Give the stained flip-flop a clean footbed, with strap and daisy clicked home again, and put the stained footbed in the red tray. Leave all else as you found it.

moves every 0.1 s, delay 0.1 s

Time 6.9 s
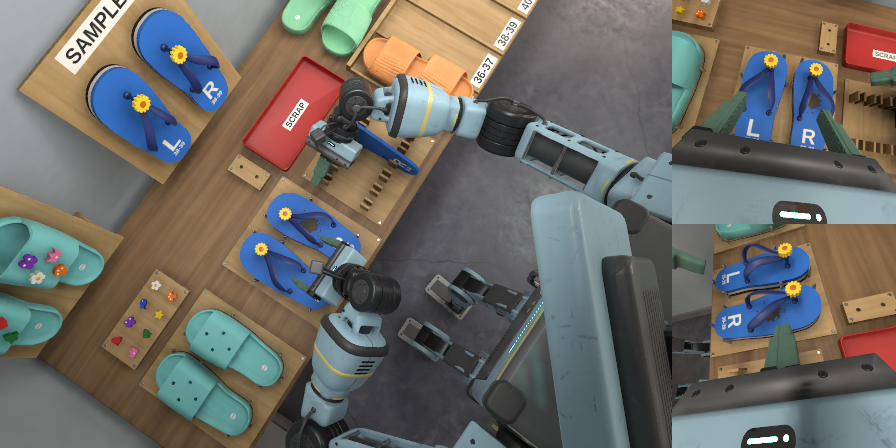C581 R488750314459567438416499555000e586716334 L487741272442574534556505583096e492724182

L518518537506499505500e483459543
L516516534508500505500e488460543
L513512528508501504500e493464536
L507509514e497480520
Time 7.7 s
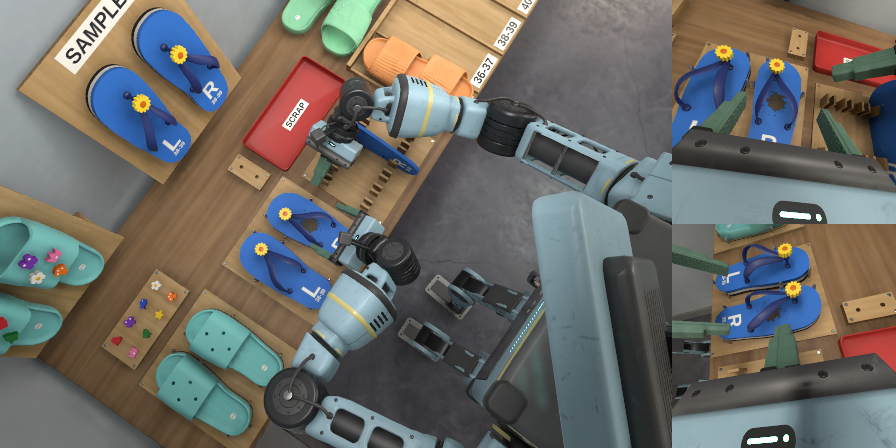C581 R488750314459567438416499555000e586716334 L495750289436564542555500584096e484702206

R499502499 L499502501
R495512493 L494512502500501500500e499495501
R491524485 L490523503e498490504
R488533479499501499500 L486530504501501500500e498488508
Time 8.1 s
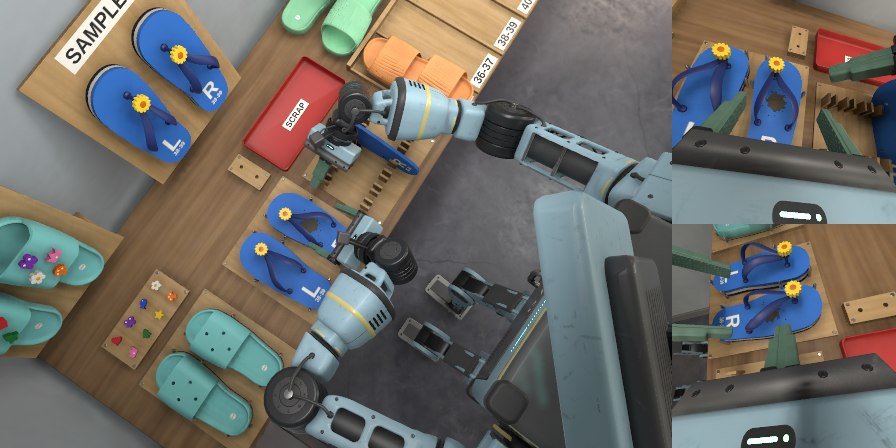C581 R486753312459567438416499555000e586716333 L494753289436564542555500583096e484701206

R487535478 L486532505501501500500e500489511
R487530479 L487526506e502492511
R489522483 L490518506500501500460e502495509
R493518489 L495511503500500500460e501499505
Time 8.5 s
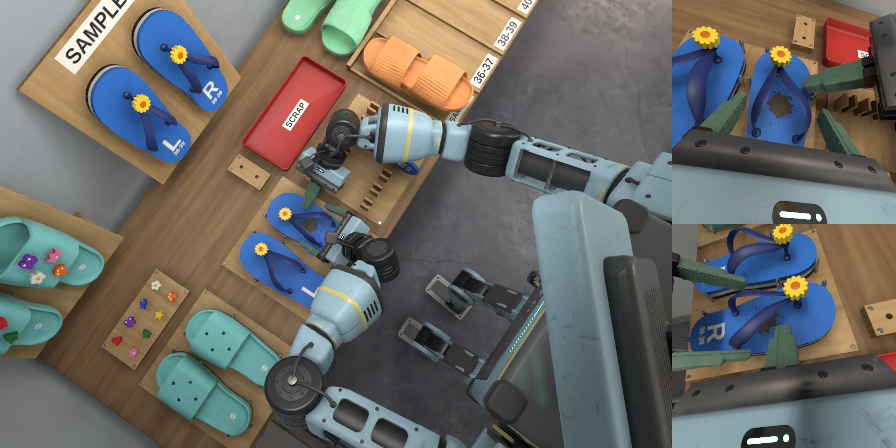C581 R481766303459567438417501555000e579719324 L488765292436564543556500583096e484697210

R497515494 L499504501500500500460
R498509498 L500499501500500500460
L500499501500500500490
L500499501500500500490
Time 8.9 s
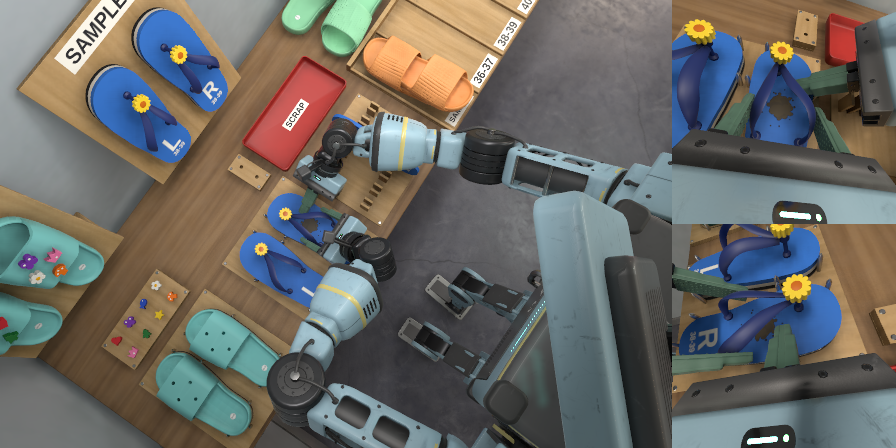C581 R479770300458566438417500556000e576719320 L487767292436564543556500583076e484696212

L500498501500500500490
hold
hold
R502506501
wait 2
R502507501 L501494500
L501490500
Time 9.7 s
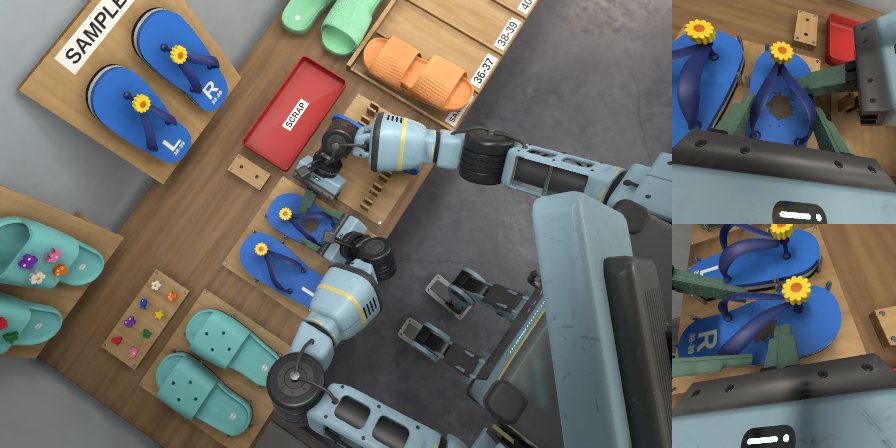C581 R479770300458566437417500556000e576719320 L487767292436564543556500583076e484697212

R503509501 L502487500
L502484499
R503510500 L503490498
L499495499
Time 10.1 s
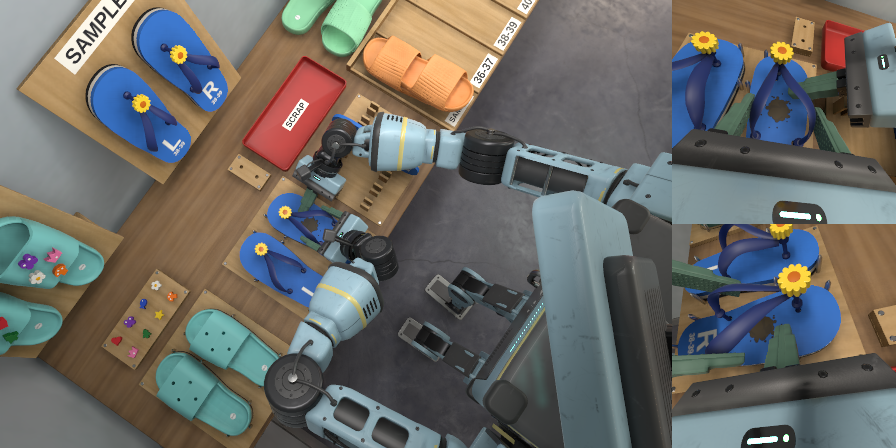C581 R479770300458566437417500556000e576719320 L488763292436564543556500583076e483694211

L498494501
L499493501
R503508501 L499489501
R503507501 L498487501
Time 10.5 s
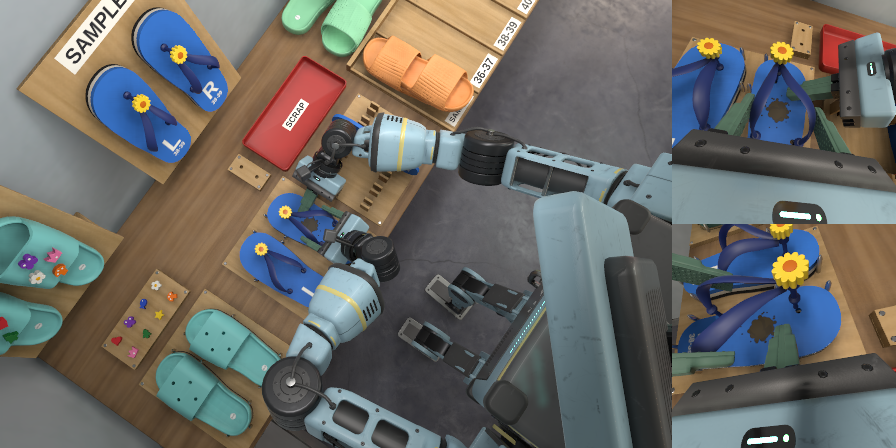C581 R479770300458565437417500556000e576719319 L488760292436564544556500583076e483693211

R502507501 L497491501
hold
hold
hold
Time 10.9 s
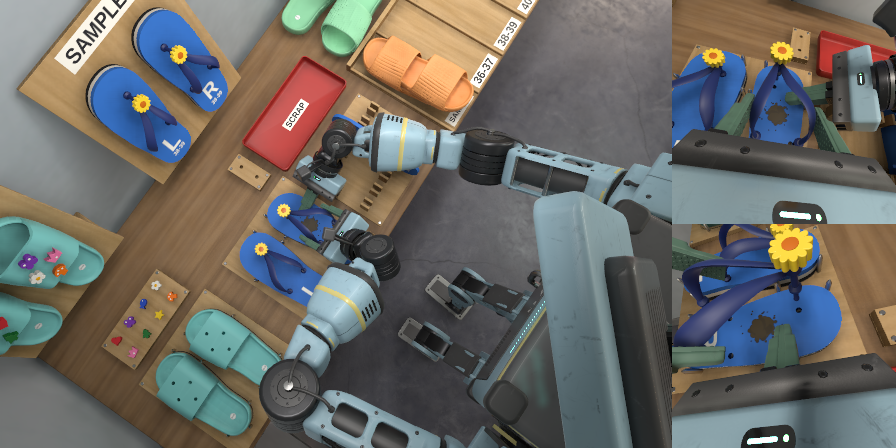C581 R479770300458566437417500556000e576719320 L487756292436564543556500583076e482691210

hold
R502504501 L485497497e496491492
R502501501 L468493494e492487483
R501501500 L455492495e490486478
L451494499500500501500e493489482
R501502501 L450496511e497493495
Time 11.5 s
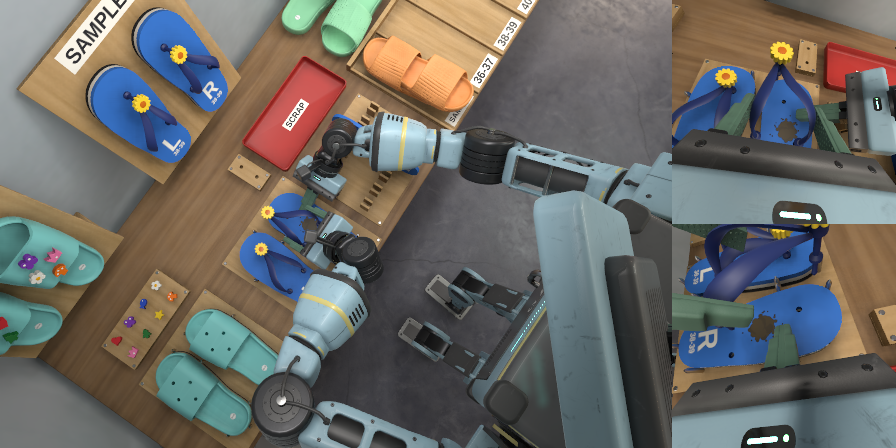C581 R479770300458566438417500556000e576719320 L476754291436564543556500583076e479687204

L452500523501500501500e502497508
L455504530e506502518
L457503533501501501500e509504524
L459507532e512509528
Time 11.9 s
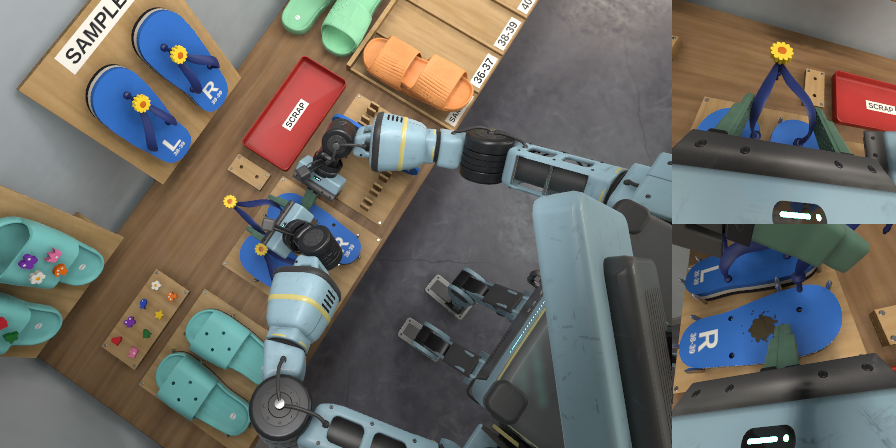C581 R479769300458566438417500556000e576719320 L455754299435562544556500583076e480685206

L462512529501500501500e514513530
L475524520
L490536510
L497533503
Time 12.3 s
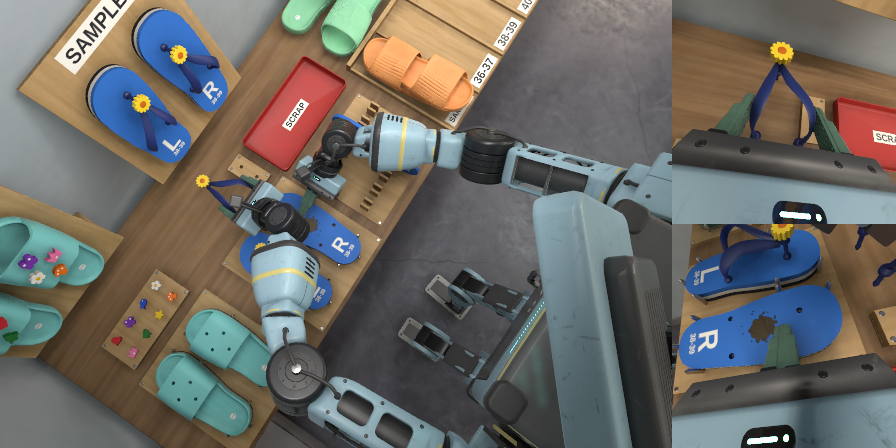C581 R479769300458566438417500556000e576719320 L440759310435561545556500583076e485691218

L500524501
L501513500
hold
hold
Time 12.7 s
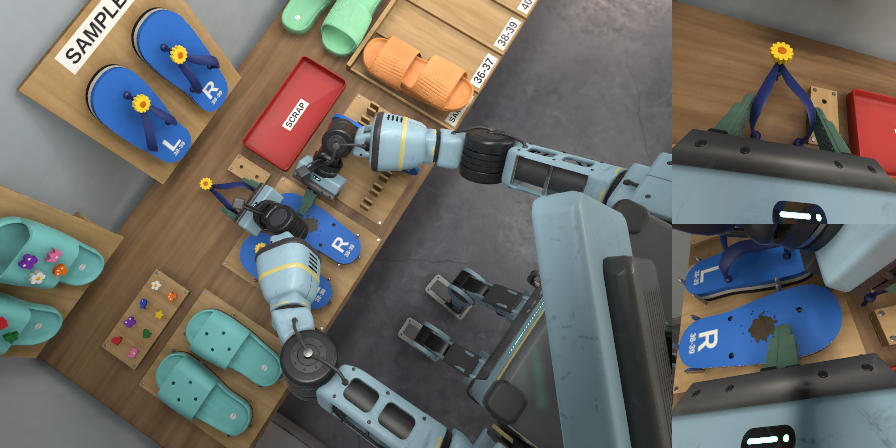C581 R479769300458566438417500556000e576719320 L439769311435561545556500583076e489698221

L501503500499500500520
hold
L500501500
hold
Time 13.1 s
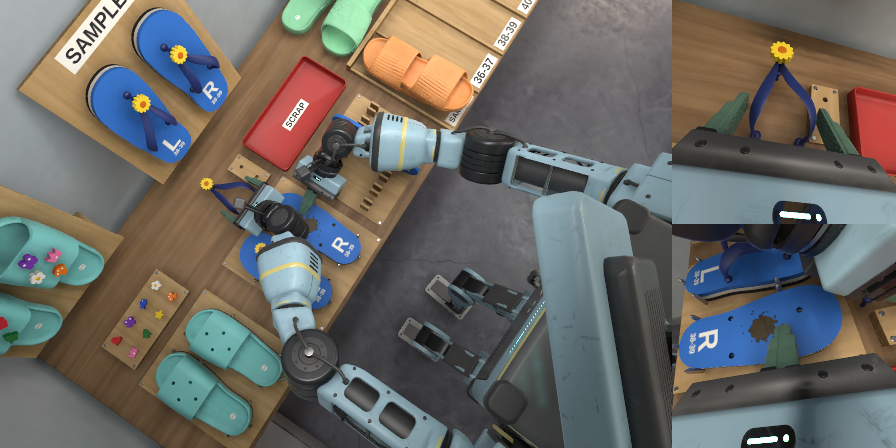C581 R479769300458566438417500556000e576719320 L439770311435561544556500583096e489698221

hold
hold
L505487497
L510474493
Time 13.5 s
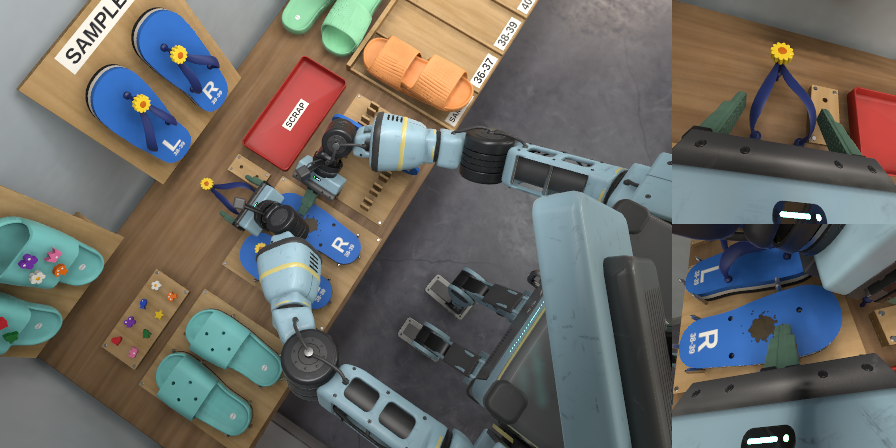C581 R479769300458566438417500556000e576719320 L439769311435561544556500583096e489698221

L518466487e482473479
L526469482500500499500e483473476
L533479476499500498500e486480475
L539490472499500497500e489489476
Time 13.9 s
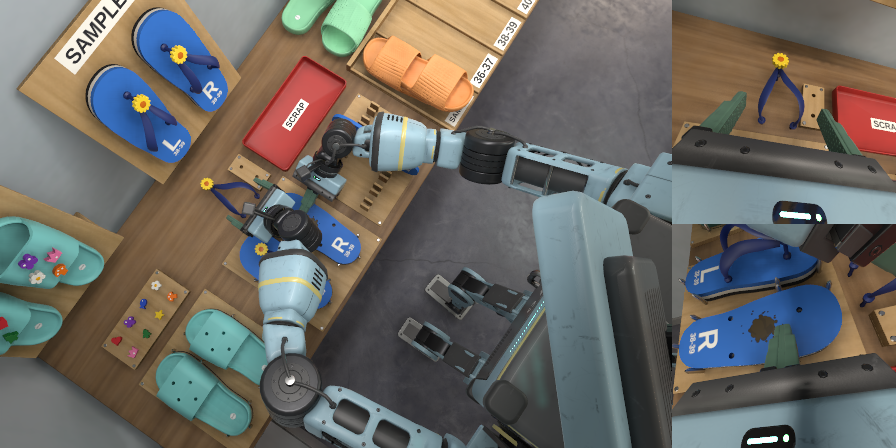C581 R479769300458566438417500556000e576719320 L448756305435561545556500583096e482688213

L542497470498500497500e492494478
L542498470e494497481
L543499472499500498500e496499486
L544502474498499498500e498502491
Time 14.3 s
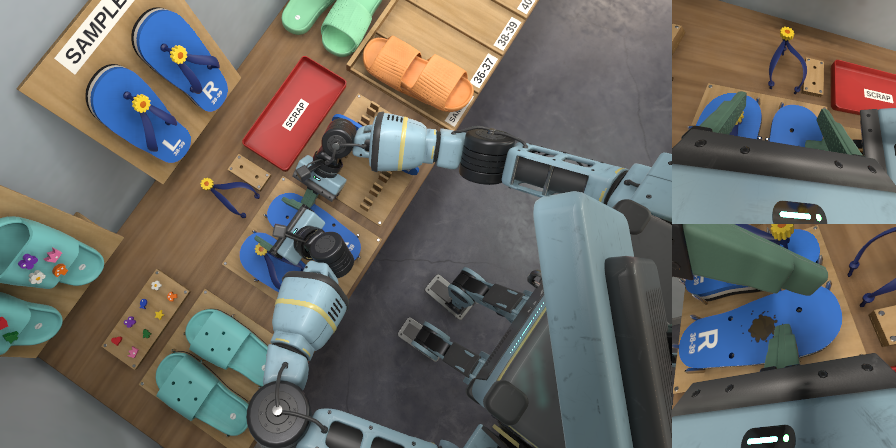C581 R479769300458566438417500556000e576719320 L466753292437564544557500582096e478685203

L546504479498499498500e501506499
L549507484e503510507
L550510490e506515515
L549512495e509518521
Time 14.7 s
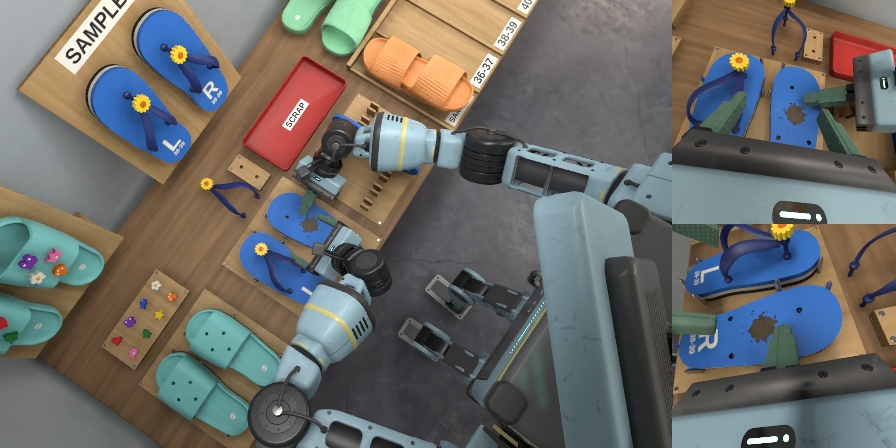C581 R479769300458566438417500556000e576719320 L486755283438567542556500583096e479687202

L541509498500500500500e510516520
L530508498e509513516
L516504499
L505502500
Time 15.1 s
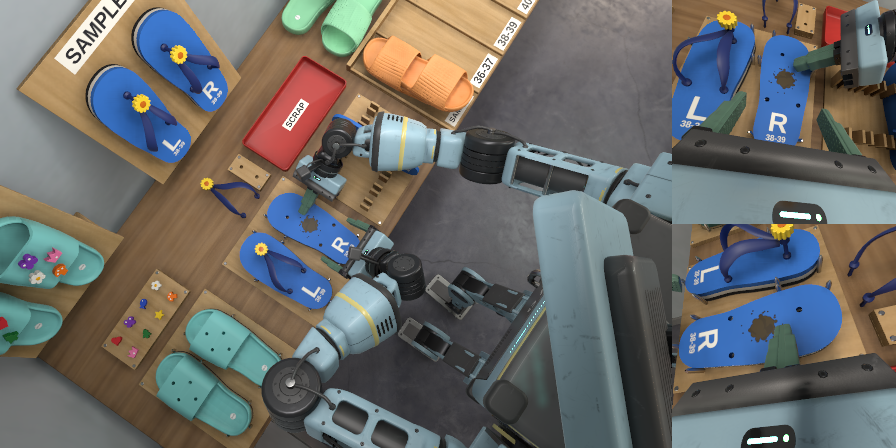C581 R479769300458566438417500556000e576719320 L502759282438567542556500583096e482694210

hold
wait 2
L496510503
L492520505
L491525506499500499500
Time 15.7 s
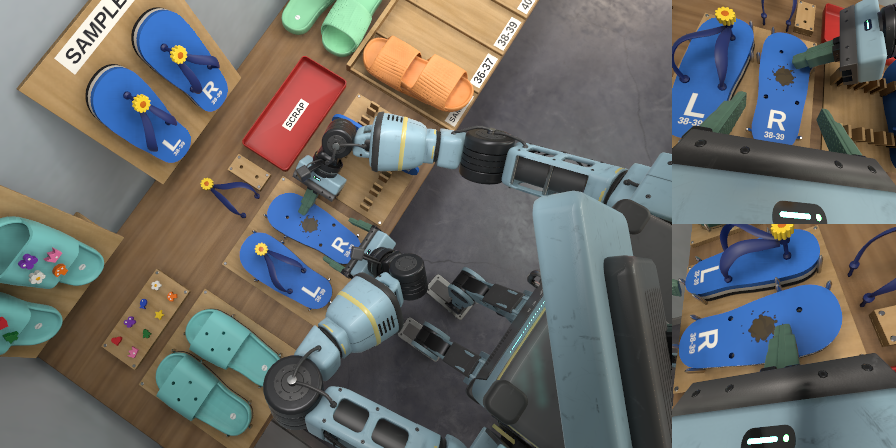C581 R479769300458566438417500556000e576719320 L502760282438567542556500583096e483695211

L491523506
L494519504e504504505
L497514502e503499507
L499507501e501498505
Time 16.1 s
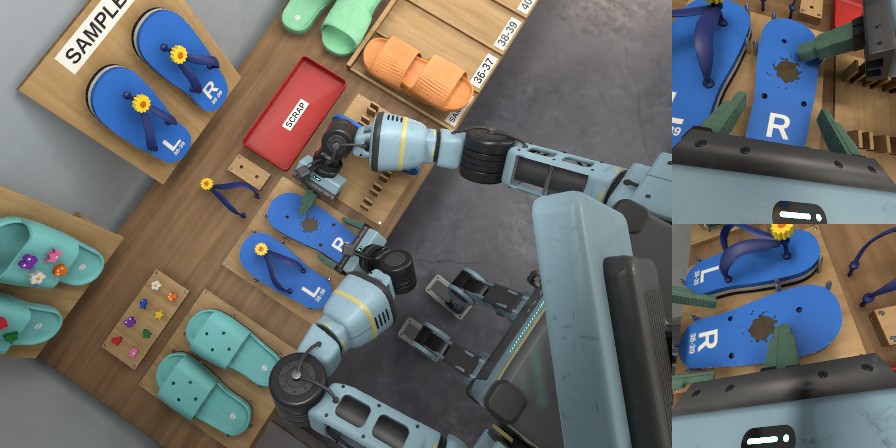C581 R479769300458566438417500556000e576719320 L499770284439567541556500583096e485699211

hold
hold
hold
L499500500500500500494
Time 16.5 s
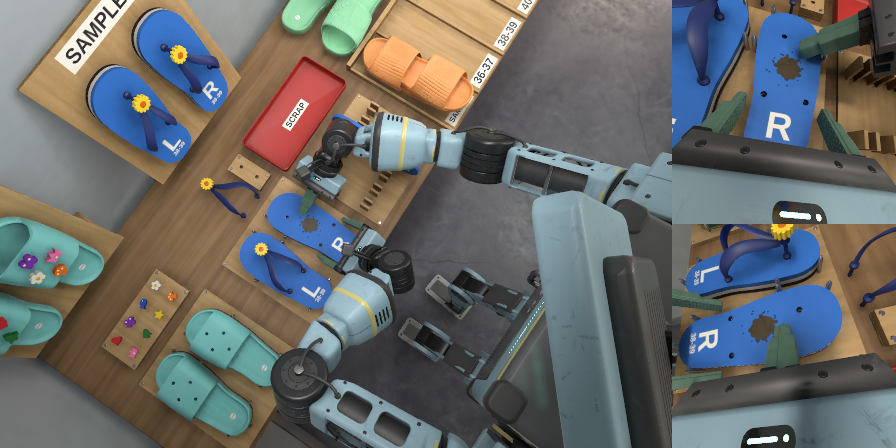C581 R479769300458566438417500556000e577719320 L498772285439567541556500583096e485699213

hold
L500500500500500500494
hold
L500501500500499500494
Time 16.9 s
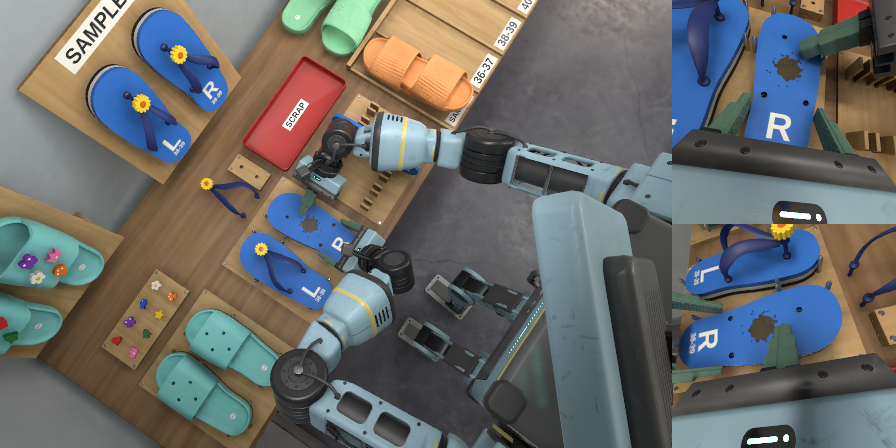C581 R479769300458566438417500556000e577719320 L498772285439567541556500583084e485698213

hold
L499500500500500500494
hold
L498500500500500500494
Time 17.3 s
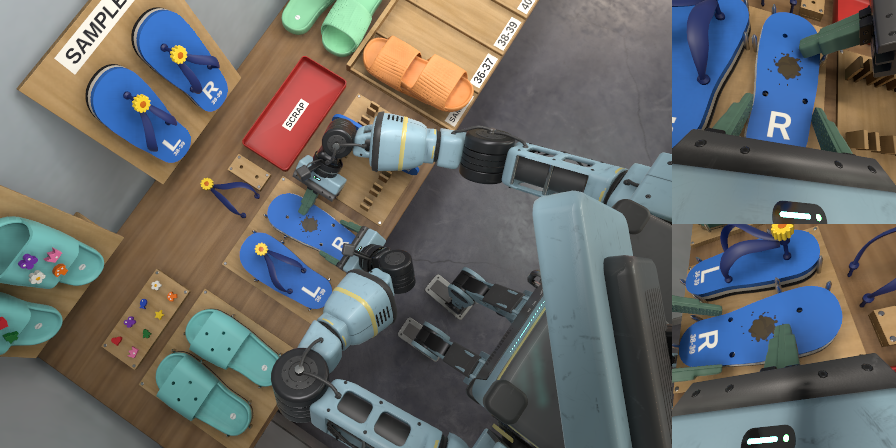C581 R479769300458566438417500556000e576719320 L499772285439567541556500583078e485699213

hold
L498501500500499500494
hold
L499501499500500500494
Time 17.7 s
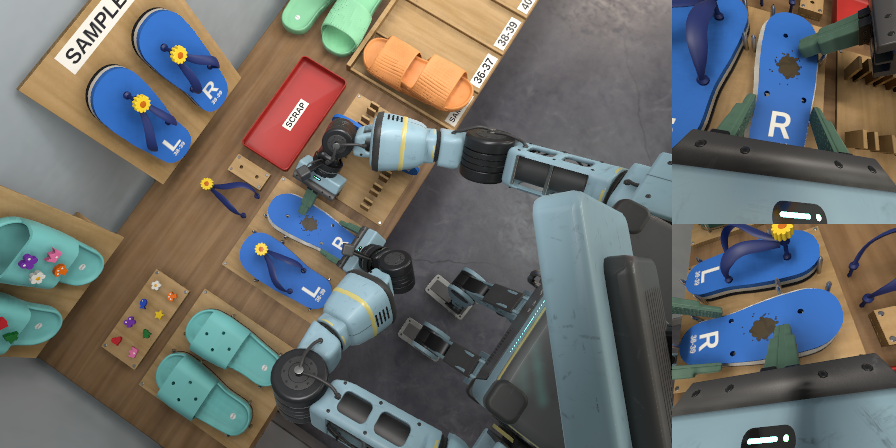C581 R479769300458566438417500556000e576719320 L499772285439567541556500583072e485699213

hold
L498500499500499501494
hold
L498501500500499500494
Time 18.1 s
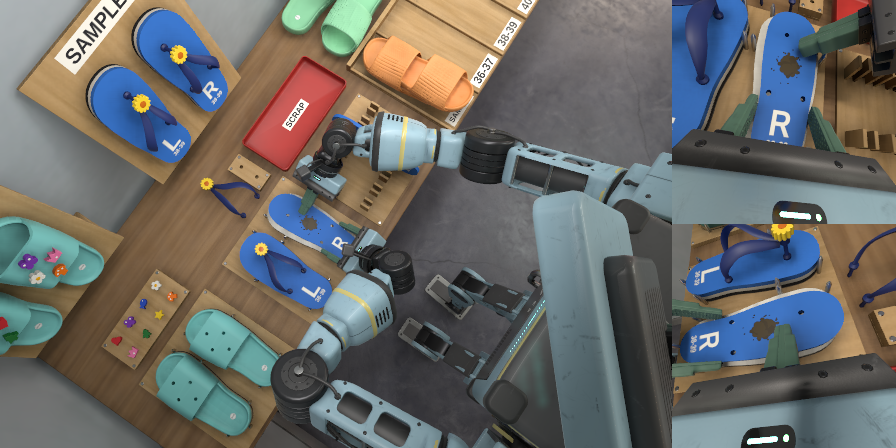C581 R479769300458566438417500556000e576719320 L499772285439567542556500583067e485699213

hold
L498501500500500500494
hold
hold
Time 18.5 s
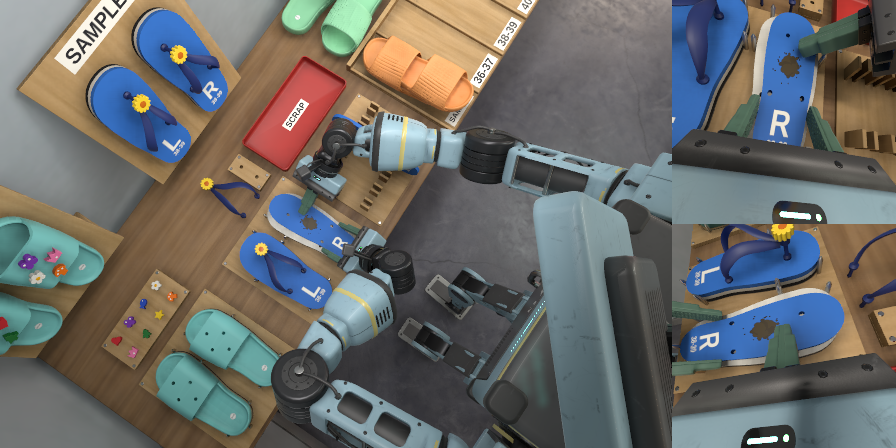C581 R479769300458566438417500556000e576719320 L499772285439567542556499583063e485699213

L497500500499499500494
hold
L498500500500499500504
hold
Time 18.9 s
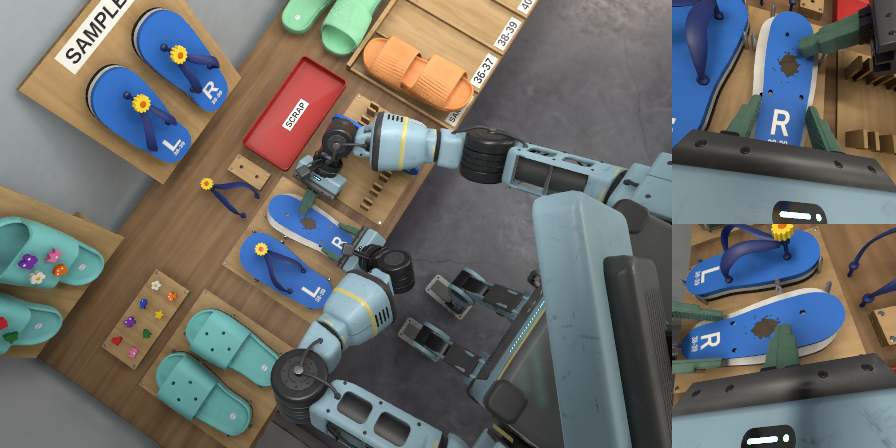C581 R479769300458566438417500556000e577719320 L499772285439568541556500583060e485699213

L498500500500499501504
hold
L498501500500499501504
hold
R502502502 L498500500500499500508
R506493509
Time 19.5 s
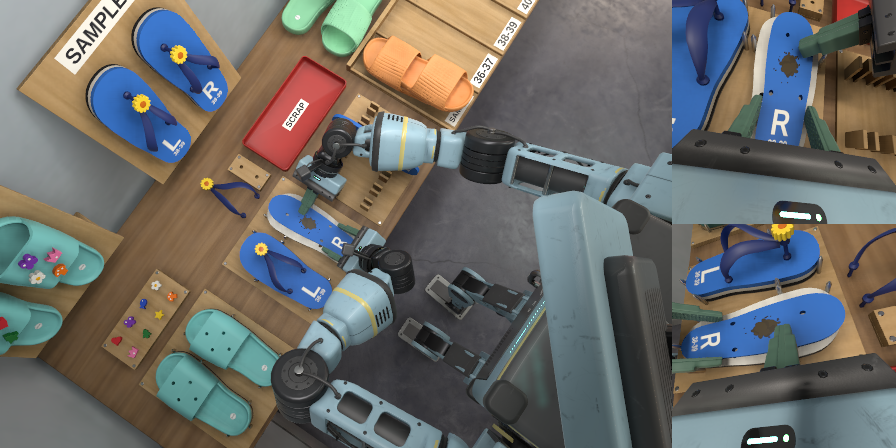C581 R479769300458566438417500556000e577719320 L499772285439567541556500583058e485699213

R511481517500501499500
R515470525499503498500 L500501500500500500508
R518470529498505496500 L501500500500500500508
R511477525495509493500 L501492500
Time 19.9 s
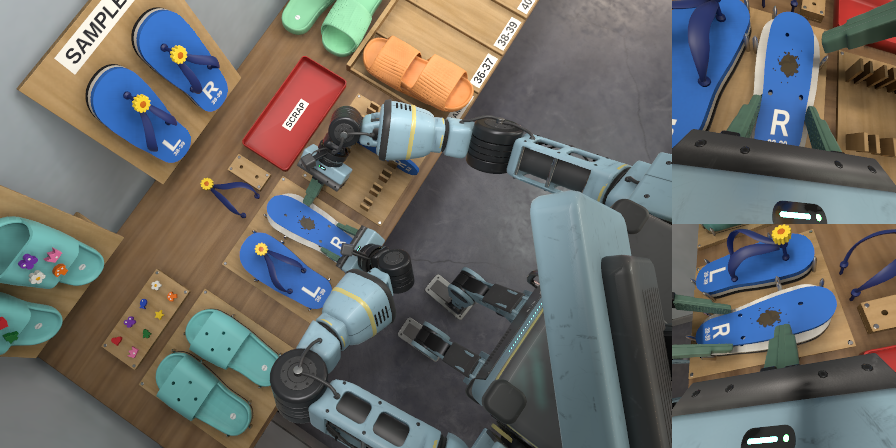C581 R483762307458567438418502557000e582719327 L498771285438567541555500583060e485699213

R502485518493512491500 L501482500500500500508
R498489514493514489500 L500473500
R498491514494514488500 L500467500e494479498
R498492514495515488500 L500464500500500500508e494476498
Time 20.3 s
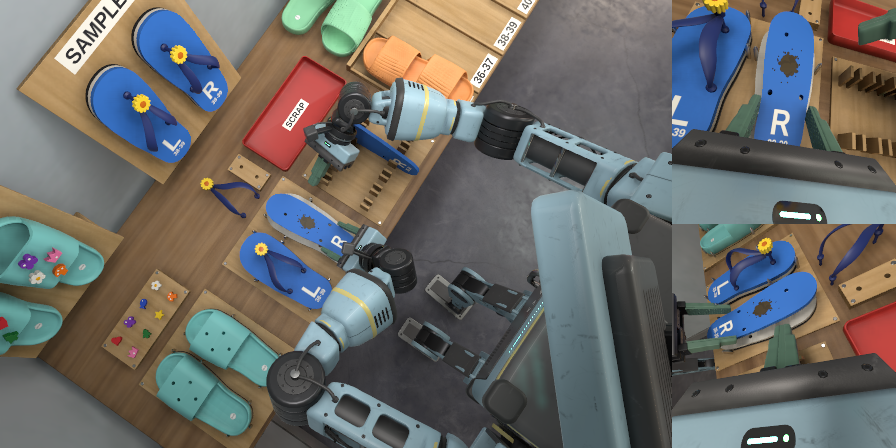C581 R486754316457567440430517569000e585717333 L498765285438567541555500583061e484695212

R498491514496515489500 L500464500e494477498
R500492514498515489500 L500468500e495481498
R500492514499515489500 L500472500e496484498
R501491514500515489500 L500483500500500500508
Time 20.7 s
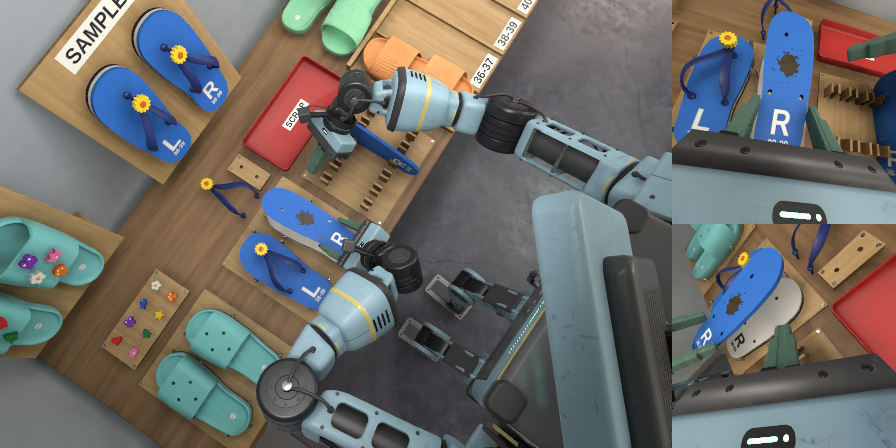C581 R485751322456571445451532581000e585714335 L498750285439567541555500583062e481686211

R502493514500516488500
R503493514502516488500
R504492514504515489500
R506494514505515490500
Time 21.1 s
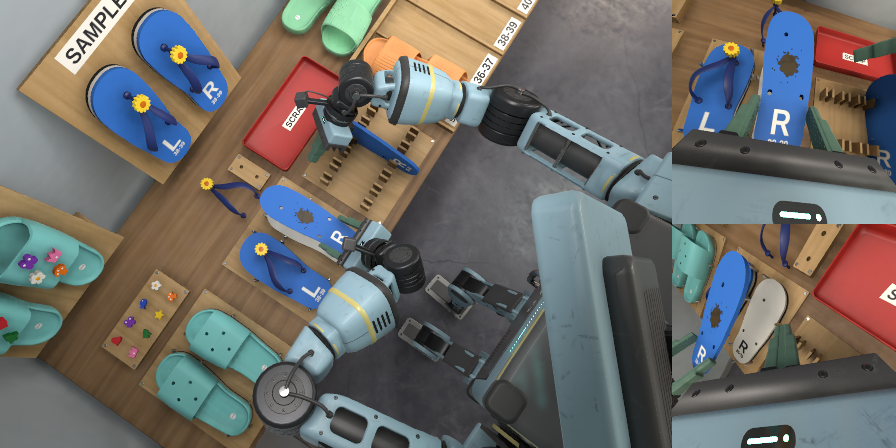C581 R486747328457579456477537590000e586710339 L498745285439568541555500583062e481683210

R507494514506516491528
R508495513508515492500e504496505
R509495513509515492531
R511495513510515494500
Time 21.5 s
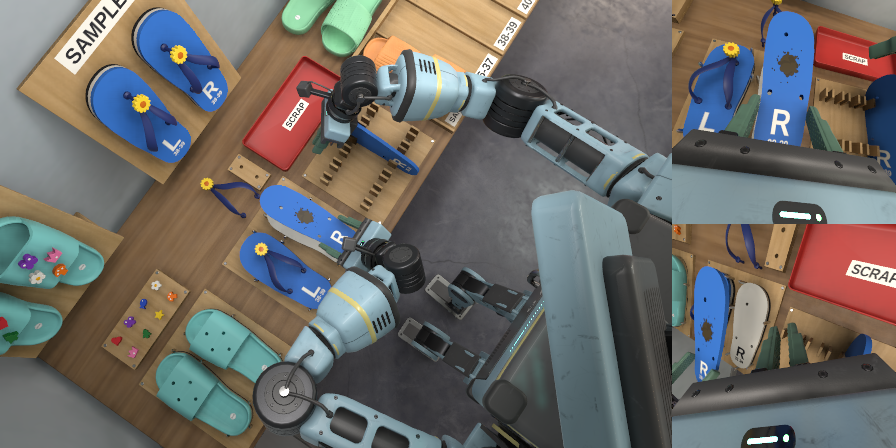C581 R489744334460588473503530595019e587707342 L498745285439567541555500583062e481683210

R513495513512515496500
R516496513513514498500
R517497512513514500500
R518498512513513502500
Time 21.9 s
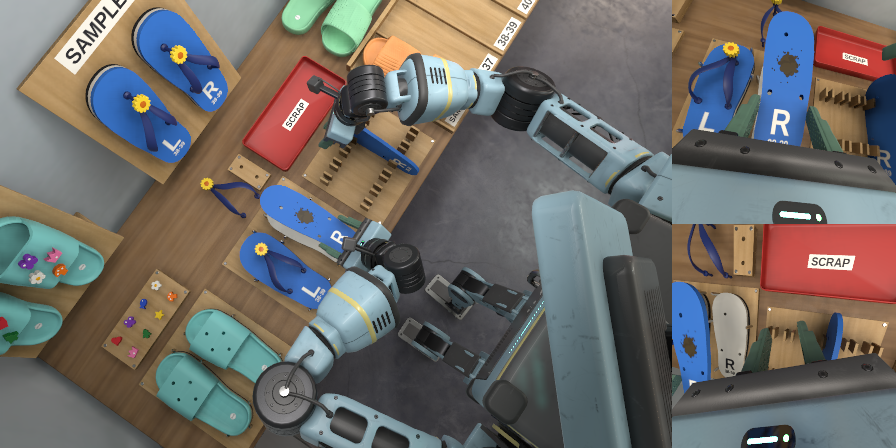C581 R494742339462592497525514596036e591705345 L498746285439568541555500583062e481683210

R519498512513512505500
R521499512512512508500
R522500512511511510500
R523500511510510512500
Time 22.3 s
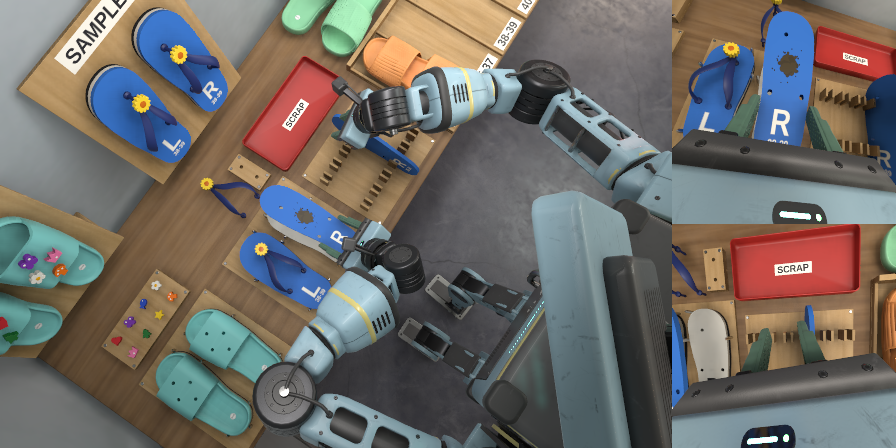C581 R503741344457588522543499590036e600708349 L498746285439568541555500583062e481683210

R522500511508508514500
R519501509505506514500
R515501507503505512500
R509501504
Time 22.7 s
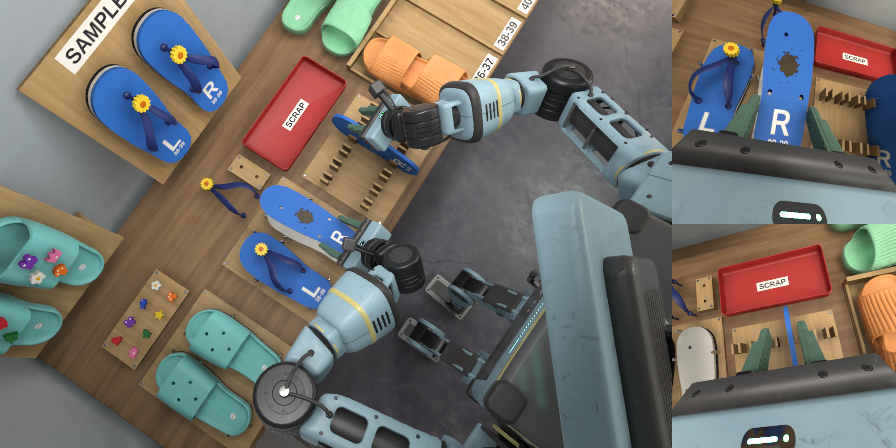C581 R512741349445575537554498584036e615712352 L498746285439568541555500583062e481683210

R503500501
R500500500500500500500
hold
B500500499
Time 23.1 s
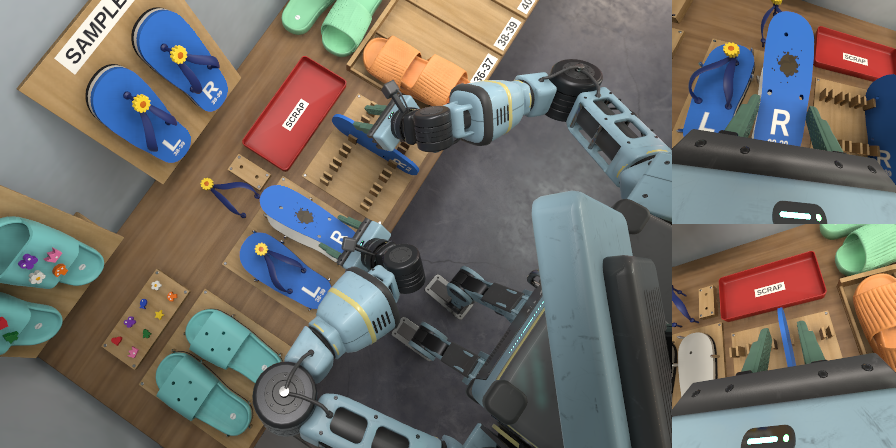C581 R514741350442571540556500583036e619713353 L498746285439568541555500583062e481683210

B505502490
B515506473
B525509456
B532511444
